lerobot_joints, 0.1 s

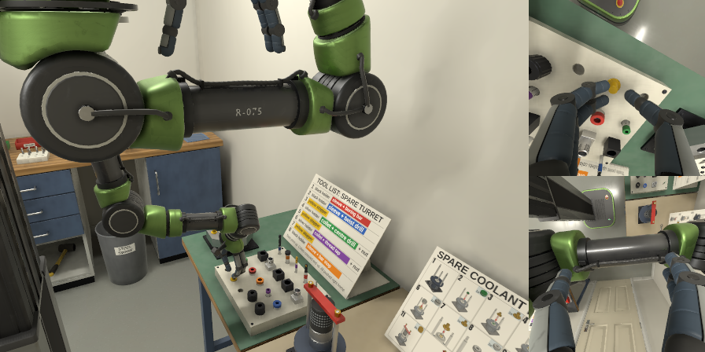R joints 0 79 129 0 111 0, 258 -223 1616, 0 0 -100, 100 0 0, 126, tips 0 -75 146, 12 74 147, -12 74 147. L joints -7 0 82 -36 -101 -64, 427 245 871, 0 0 -100, -35 94 0, 21, tips 0 19 146, 12 -18 147, -12 -18 147. Torso joints 812. Base. Camera 85 -691 1639, 41 82 -39, 90 -44 0
{"right_j1.pos": 0.5, "right_j2.pos": 79.2, "right_j3.pos": 129.5, "right_j4.pos": 0.4, "right_j5.pos": 111.3, "right_j6.pos": -0.2, "right_grip.pos": 100, "right_thumb_x.pos": 0.0, "right_thumb_y.pos": -74.9, "right_thumb_z.pos": 145.6, "right_index_x.pos": 11.5, "right_index_y.pos": 73.6, "right_index_z.pos": 146.7, "right_middle_x.pos": -11.5, "right_middle_y.pos": 73.6, "right_middle_z.pos": 146.7, "left_j1.pos": -6.5, "left_j2.pos": 0.1, "left_j3.pos": 82.1, "left_j4.pos": -35.7, "left_j5.pos": -100.7, "left_j6.pos": -64.1, "left_grip.pos": 16, "left_thumb_x.pos": 0.0, "left_thumb_y.pos": 19.4, "left_thumb_z.pos": 145.6, "left_index_x.pos": 11.5, "left_index_y.pos": -18.4, "left_index_z.pos": 146.8, "left_middle_x.pos": -11.5, "left_middle_y.pos": -18.1, "left_middle_z.pos": 146.5, "t1.pos": 811.9, "forward.pos": 0.0, "left.pos": 0.0, "turn_left.pos": 0.0}

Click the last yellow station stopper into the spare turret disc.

{"right_j1.pos": 0.5, "right_j2.pos": 79.2, "right_j3.pos": 129.5, "right_j4.pos": 0.3, "right_j5.pos": 111.3, "right_j6.pos": -0.2, "right_grip.pos": 100, "right_thumb_x.pos": 0.0, "right_thumb_y.pos": -74.8, "right_thumb_z.pos": 145.6, "right_index_x.pos": 11.5, "right_index_y.pos": 73.6, "right_index_z.pos": 146.8, "right_middle_x.pos": -11.5, "right_middle_y.pos": 73.6, "right_middle_z.pos": 146.8, "left_j1.pos": -6.7, "left_j2.pos": 0.6, "left_j3.pos": 79.7, "left_j4.pos": -35.0, "left_j5.pos": -99.3, "left_j6.pos": -62.9, "left_grip.pos": 17, "left_thumb_x.pos": 0.0, "left_thumb_y.pos": 19.5, "left_thumb_z.pos": 145.6, "left_index_x.pos": 11.5, "left_index_y.pos": -18.6, "left_index_z.pos": 146.9, "left_middle_x.pos": -11.5, "left_middle_y.pos": -18.3, "left_middle_z.pos": 147.1, "t1.pos": 812.0, "forward.pos": 0.0, "left.pos": 0.0, "turn_left.pos": 0.0}
